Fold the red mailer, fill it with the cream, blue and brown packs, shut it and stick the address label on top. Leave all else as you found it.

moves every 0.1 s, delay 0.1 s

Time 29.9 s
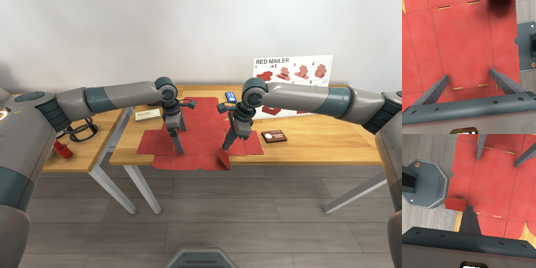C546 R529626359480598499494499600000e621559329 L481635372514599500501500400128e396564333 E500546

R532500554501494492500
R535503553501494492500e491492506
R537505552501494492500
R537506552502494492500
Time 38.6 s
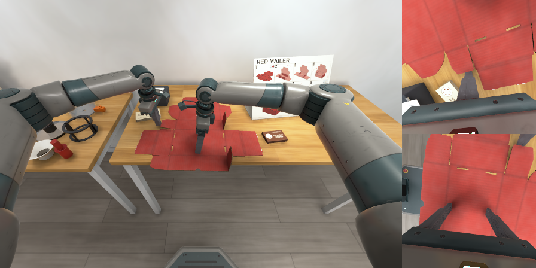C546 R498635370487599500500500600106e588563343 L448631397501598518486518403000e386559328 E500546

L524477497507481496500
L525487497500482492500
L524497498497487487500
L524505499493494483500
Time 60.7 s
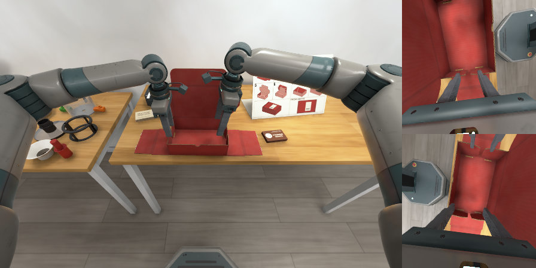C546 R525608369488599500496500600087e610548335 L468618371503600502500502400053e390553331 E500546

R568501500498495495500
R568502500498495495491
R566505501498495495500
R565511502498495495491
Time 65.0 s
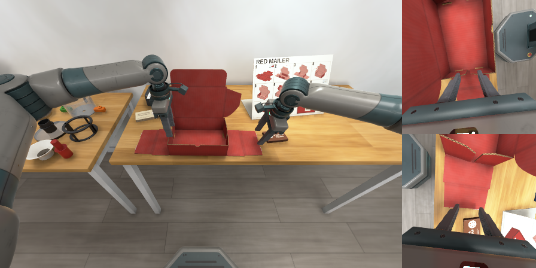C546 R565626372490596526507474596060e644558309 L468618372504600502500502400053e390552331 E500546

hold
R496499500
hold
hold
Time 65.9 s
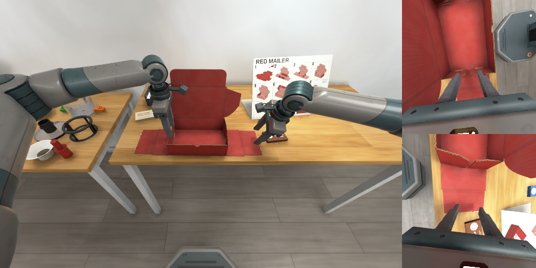C546 R565626372488596525509476597060e644558309 L468618372504600502500502400053e390552332 E500546

R519504502483487492500
R520504502483486492500
R520504502483486492500
R519504502484487492500
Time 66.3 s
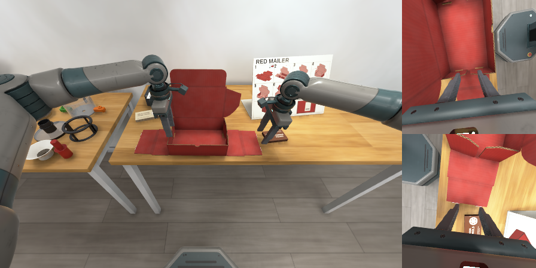C546 R572627372495600505492494600060e639556314 L468618372504600502500502400053e390552331 E500546

R513502502489491494500
hold
hold
hold
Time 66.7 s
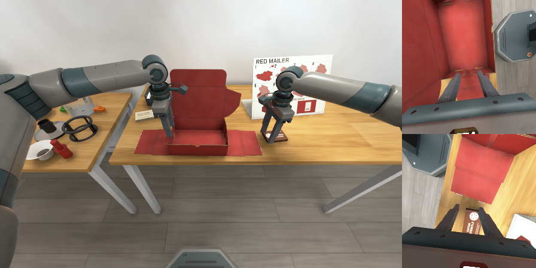C546 R576628372501600493483507598060e636556318 L468618371504600502500502400053e390552331 E500546

hold
hold
R497511501
R495521501
R495525500
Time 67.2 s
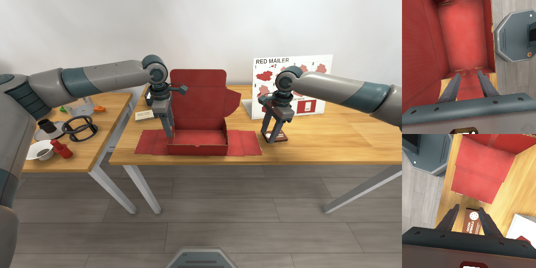C546 R576629373501600493483507598060e635557318 L468618372504600502500502400053e390552331 E500546

R495520500
R491515500
R488510501
R488501501
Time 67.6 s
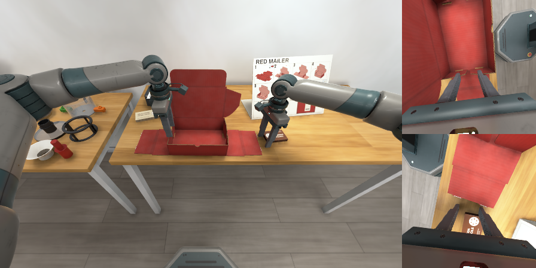C546 R574635373501600493483507598060e634560319 L468618372504600502500502400053e390552332 E500546

R490500500
R493499500
R493497500500499501500
R493495500503499501500
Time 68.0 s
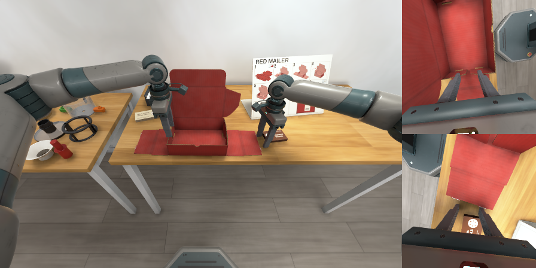C546 R573635373502600494484507599060e633559320 L468618372503600502500502400053e390552331 E500546

R492493500507500502500
R491490500511501503500
R489487500514502504500e516494485
R486485500515504506500
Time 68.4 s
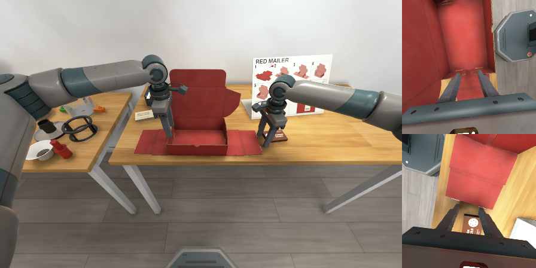C546 R573634372502600502487498599060e636558317 L468618371503600502500502400053e390552331 E500546

R482484499515507508500
R478483499514510510500
R475483499512512512500
R474486498512513513500
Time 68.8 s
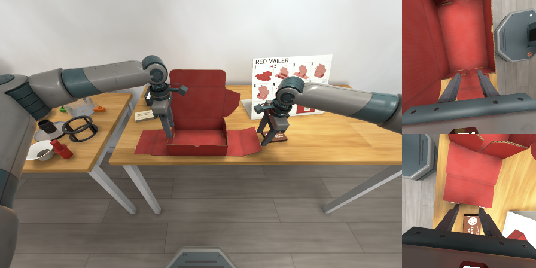C546 R569629373496598519498480598060e641558312 L468618372504600502500502400053e390552332 E500546

R475491497511513512500
R481496497508510509500
R488498499505506506500
L496518499
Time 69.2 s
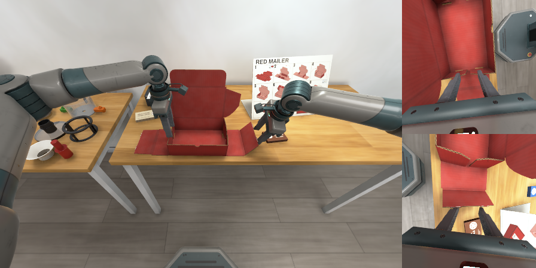C546 R563625372489594531514470594060e644560309 L468618372504600502500502400053e390552332 E500546

hold
hold
hold
R490500502504503502510
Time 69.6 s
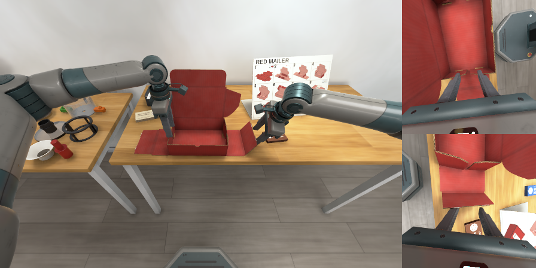C546 R562625372487594533515469594060e644560308 L468618372504600502500502400053e390552331 E500546

R483498504509506504520
R480490505513508505500
R482482505514508504510
R482476506511506503500
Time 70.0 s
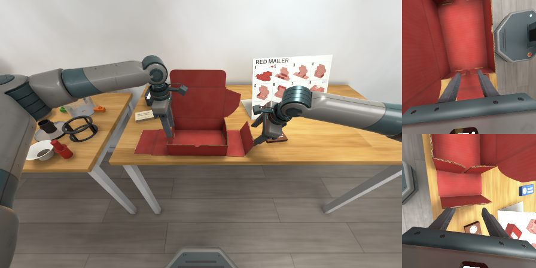C546 R558623373485590542522461590089e644561309 L468618372504600502500502400053e390552332 E500546

R480472506e489490513
R472468506504501499500e481483523
R470471505502501497500
R476479503501501497500
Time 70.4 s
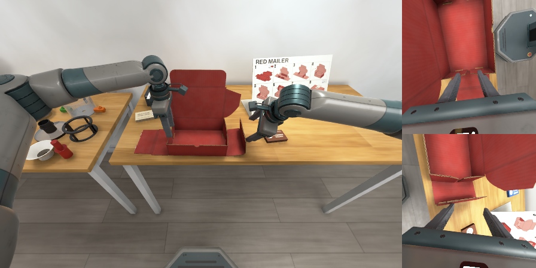C546 R552614374487586549525456586090e639557314 L468618372504600502500502400053e390552332 E500546

R485488503
hold
hold
hold
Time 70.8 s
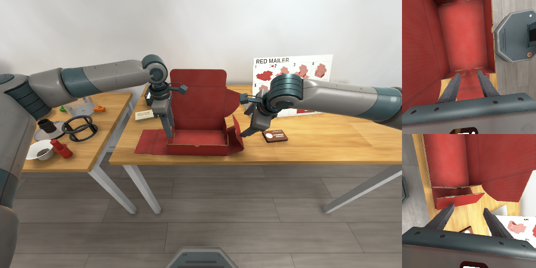C546 R547610374489587549525455586090e636555318 L468618372504600502500502400053e390552332 E500546

R485495501501501498500
R472491501501501496500 L497519499498500500497
R461491501501501495500 L497521498
R459495501500500494500 L496522498
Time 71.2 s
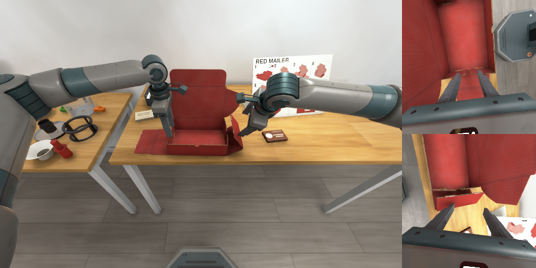C546 R542608374491587549524454585090e629553323 L468618371504600501500502400047e390552331 E500546

R459501501500500495500
R459506501500500496500
R461512501
R464516501500500498500
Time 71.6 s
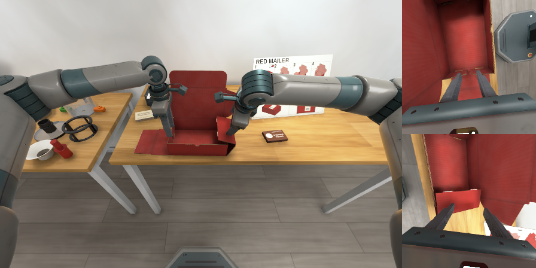C546 R530608374496587549522453585089e615553333 L468618372505600502500502400046e390553331 E500546

R473520503500500497500
R482522504500500496500
R493521505500500494500
R502520503500500493500
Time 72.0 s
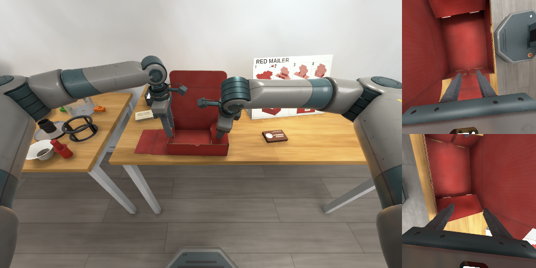C546 R521614374499587549520452586090e606556338 L468618372505600502500502400046e390553331 E500546

R509517502500500491500e491500504
R513514501501500491500
R514508501
R514503500
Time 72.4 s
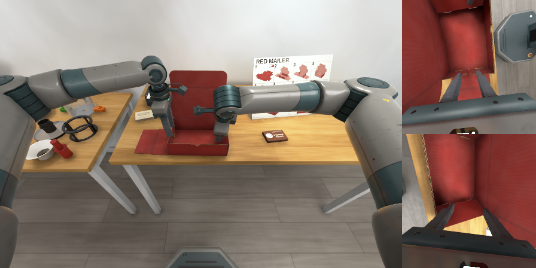C546 R523619375507587549515450585090e603556338 L469618371505600502500502400046e390553331 E500546

R515500501
R516499501
R514500501
hold
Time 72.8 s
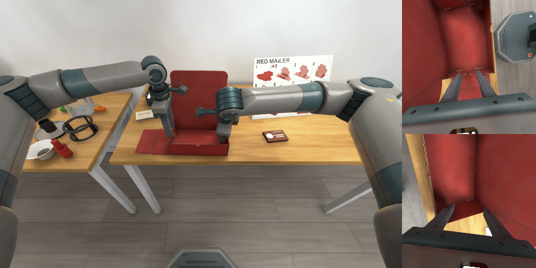C546 R526618375506587550516450585090e607556337 L469618372506600502499502400046e390553331 E500546

hold
hold
hold
hold
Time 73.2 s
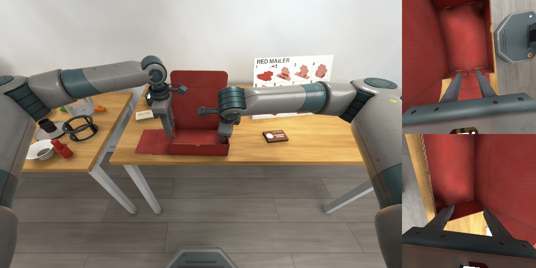C546 R526618375506586550517450585090e607556337 L469618371505600502499502400046e390553331 E500546

hold
hold
hold
hold
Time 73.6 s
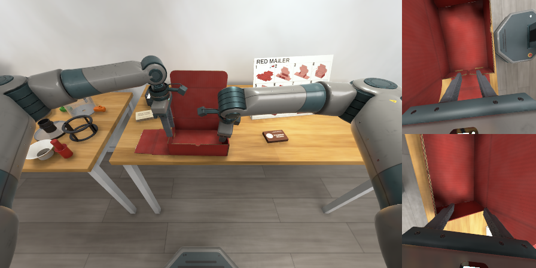C546 R526618375506586550517450585090e607556337 L469618371505600502499502400046e390553331 E500546

hold
hold
hold
hold
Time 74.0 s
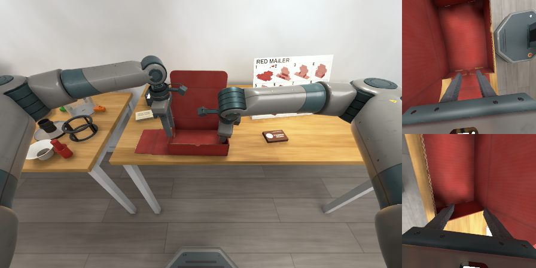C546 R527619375506586550517450585090e607556337 L469618371505600502500502400046e390553331 E500546

hold
hold
hold
hold
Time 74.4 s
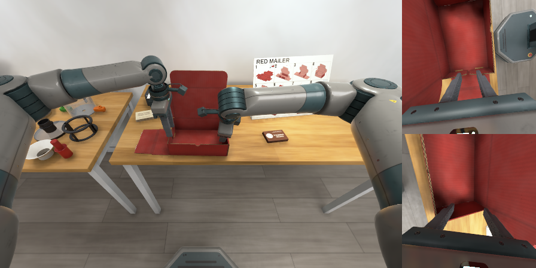C546 R527619375506586550517450585090e607556337 L469618371505600502500502400046e390553331 E500546

hold
hold
hold
hold
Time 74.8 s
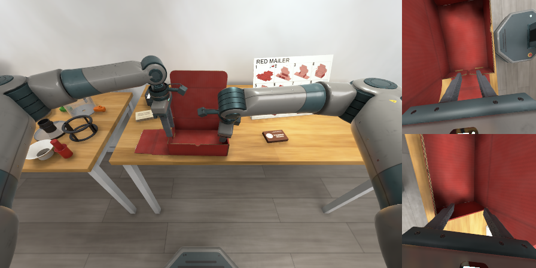C546 R527619375506586550516450585090e607556337 L469618371505600502500502400046e390553331 E500546

hold
hold
hold
hold
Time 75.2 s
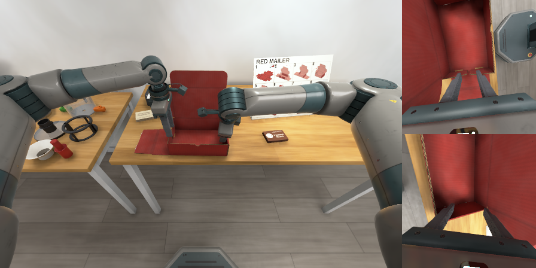C546 R527619375506586550516450585090e607556337 L469618371505600502500502400046e390553331 E500546

hold
hold
hold
hold
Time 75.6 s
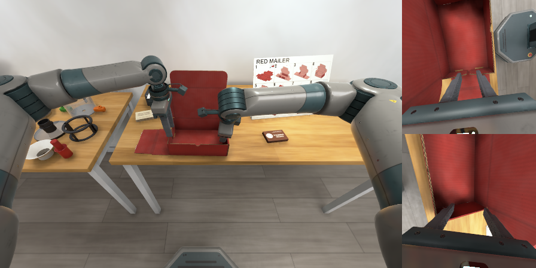C546 R527619375507586550516450585090e607556337 L469618371505600502500502400046e390553331 E500546

hold
R506499501499500497500
hold
hold
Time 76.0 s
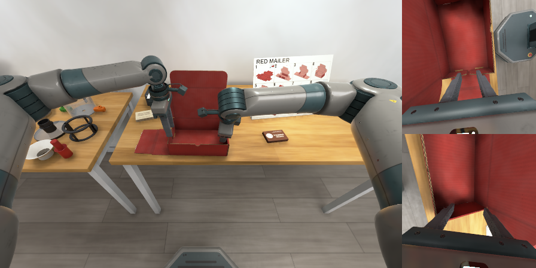C546 R527619375507586550516450585090e607556337 L468618371505600502500502400046e390553331 E500546

R504505501
R503511501
R503515501
R503519501 L498521498497499502508
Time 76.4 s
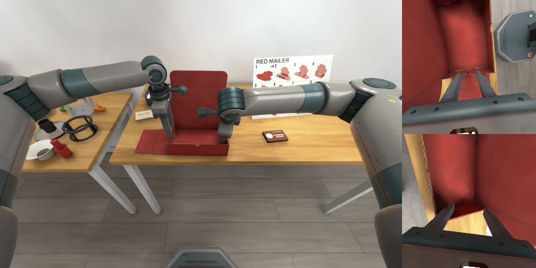C546 R527620375507587549516450585089e606557337 L468619372505600502500502400046e390553331 E500546

R503519501 L498516497
R503519501 L499512497
R503522501 L499512497498500501500
R503523501
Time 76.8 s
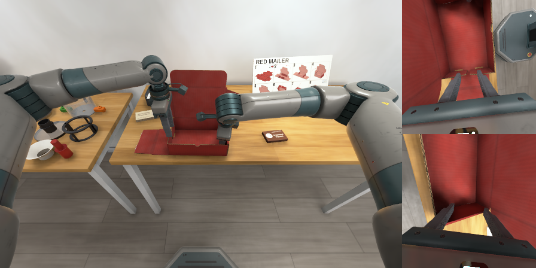C546 R527622375508585552515447583091e605559338 L468618372504600501500501400051e391552332 E500546

R502524501
L499513497
hold
R501522500
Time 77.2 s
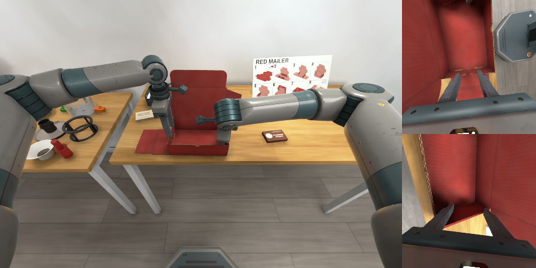C546 R526623376509582556515443581092e604560339 L468618372504600501500501400052e391553332 E500546

hold
hold
hold
R501520500 L494494496
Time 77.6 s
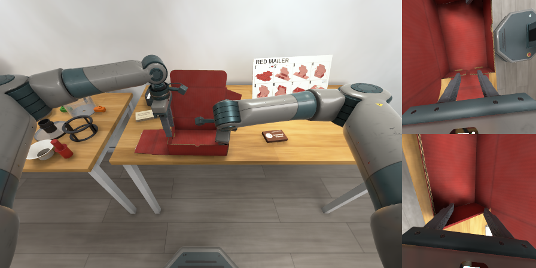C546 R526623376510582557515443580092e604560339 L468618372504600501500501400052e391552332 E500546

R501518500 L487477494
R500517500 L471471495
R499515499 L456473499
L444484500499502500500
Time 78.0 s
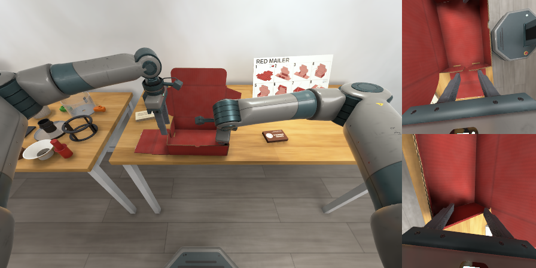C546 R526623375510582556515443581091e604559338 L460610370503600500500500400054e385549328 E500546

L439495501498503501503e461496472
L438504502497505501500
L440513504497507502503
L445525506497508502500
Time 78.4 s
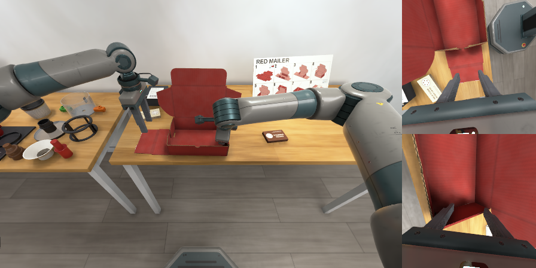C546 R526623375510583555516444582091e604559338 L440610370503600498495498400060e373549319 E500546

L451536508497509503500
L456544509497509503500
L461545509497508503500
L472534506498506502500
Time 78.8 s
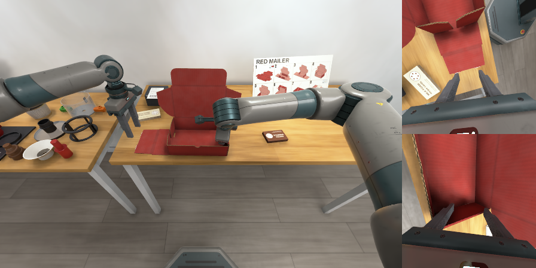C546 R527623375510583555516444582091e604559338 L425623372500600494485494401060e368555314 E500546

hold
hold
L500502501
hold
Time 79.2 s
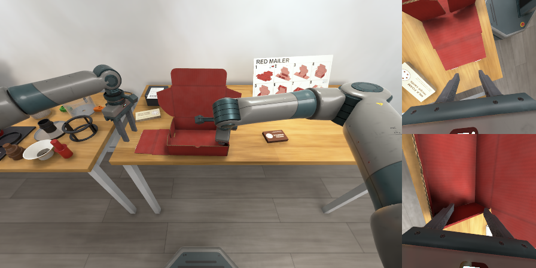C546 R526623375511583555516444582092e604559338 L421628373499600493482493402060e367557313 E500546

hold
hold
hold
L502500501
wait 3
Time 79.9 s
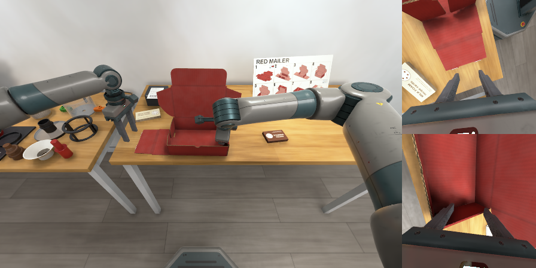C546 R527623375511583555516444582092e604559338 L421628373499600493482493402060e367557313 E500546

L501511501e502501502
L502521501
L502525501
L503521501
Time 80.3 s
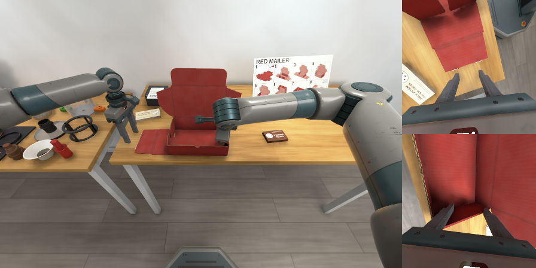C546 R526623375511583555516444582092e604559338 L422633373499600493482493402060e368559314 E500546

L507512501
L511505500
L511501500
L508500500
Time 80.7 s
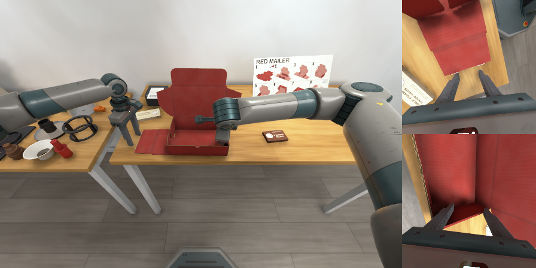C546 R527623375511583555516444582092e604559338 L424635373498600493483493402059e369560315 E500546

L506499500
L506497500500501499500
L506495500503501498500
L507493500507500497500
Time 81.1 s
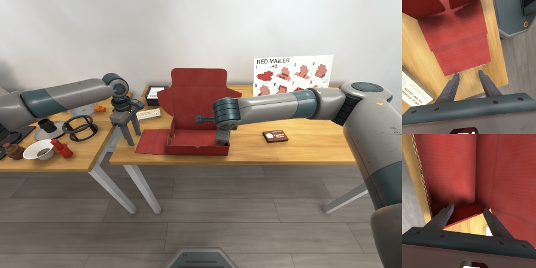C546 R527623375511583555516444581092e604559338 L424635373498600494484494402059e369560315 E500546

L508491500511499496500
L510488500514498496500
L513486499515495494500
L517485499515492492500
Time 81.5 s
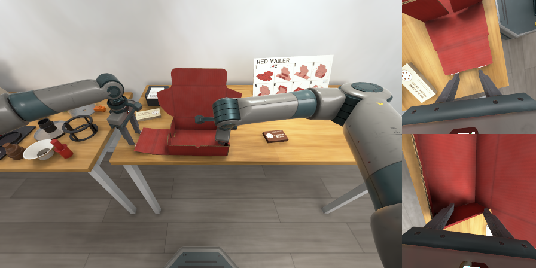C546 R527623375511583555516444581092e604559338 L425631373500600508488508401059e364559310 E500546

L521484499513489490500
L524484499512488488500
L525487498511487487500
L525491497511487487500
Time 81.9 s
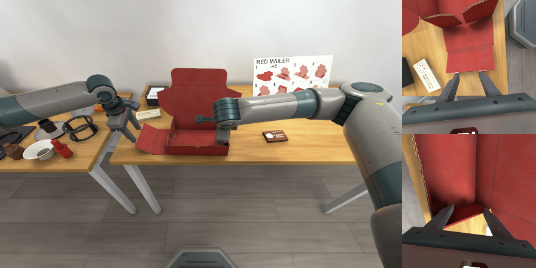C546 R527623375511583555516444581092e604559338 L430626373508597524504524403059e359559304 E500546

L519497497508489491500
hold
hold
L502500500
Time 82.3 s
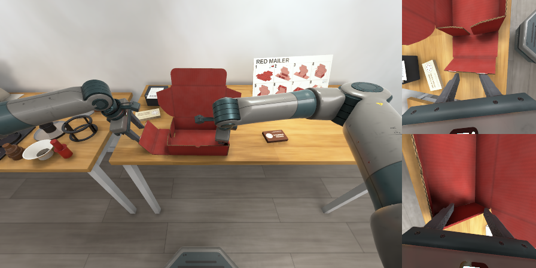C546 R527623375511583555516444581092e604559338 L435625372513594532515530406059e357561302 E500546

hold
hold
L510500501505497497511
L517498502509493495521e500504499
L520490502513491494500e498503497
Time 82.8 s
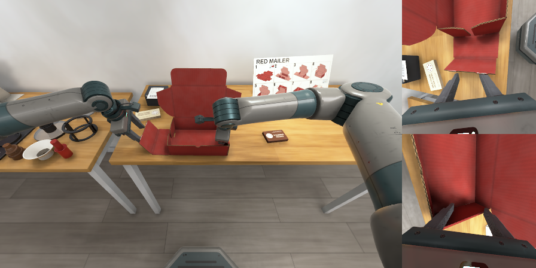C546 R527623375511583555516444581092e604559338 L437624373514592536518534408080e357561301 E500546

L518483502514491495510
L518476504511494497500
L519471505
L527468506504499501500
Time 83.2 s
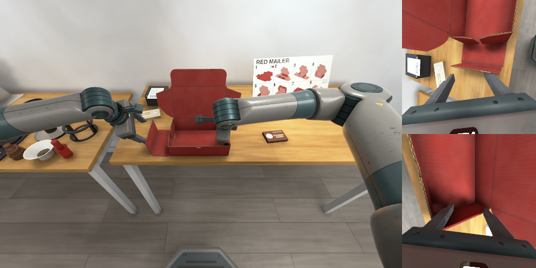C546 R527623376511583555516444581092e604560338 L442618373514587548526543414090e358561302 E500546

L531470504502499504500
L537474502501499505500
L540479502501500506500
L542487501501500506500
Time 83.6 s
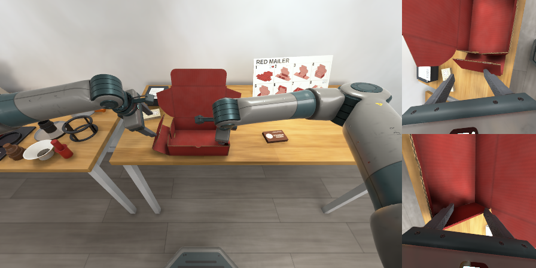C546 R527623375511583555516444581092e604559338 L453609374510587549524545414090e367557313 E500546

L542494501501500506500e543490538
L541501501501499505500
L540505501500499504500
L538511501
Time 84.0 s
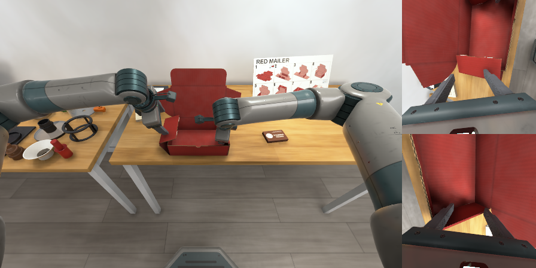C546 R526623375510583555516444581092e604559338 L466608374505587549522547414090e380554325 E500546

L535515501
L527521503501500502500
L517523505501500504500
R501516498 L506522504501500506500
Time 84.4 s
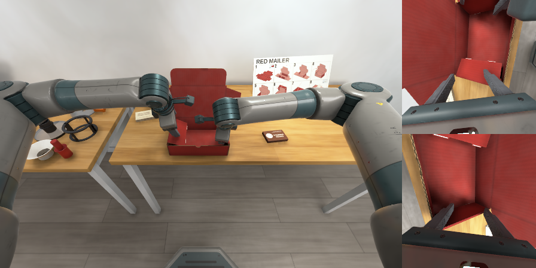C546 R526623375510583555516444581092e604559338 L475613374502587549521547414089e390557331 E500546

R502517498 L497519503501500507500
L490517502501500509500
R503518498 L487514501500500509500
R504518498 L485509501
